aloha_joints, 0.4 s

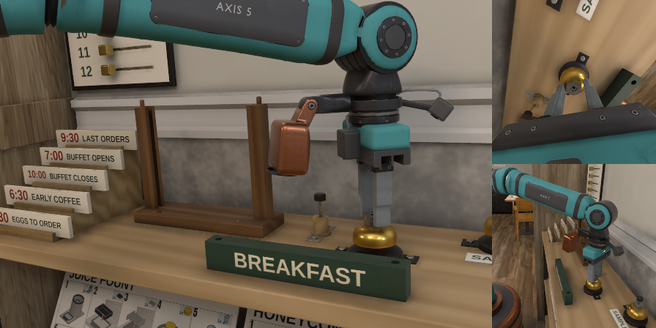R joints 24 13 88 0 79 -168, 722 -298 922, -1 0 -100, -59 -81 0, 35. Camera 151 -645 1129, 68 70 -20, 71 -71 -7
[0.423, 0.223, 1.540, -0.001, 1.379, -2.934, 0.32]

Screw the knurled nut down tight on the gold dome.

[0.424, 0.220, 1.547, 0.004, 1.369, -2.110, 0.00]
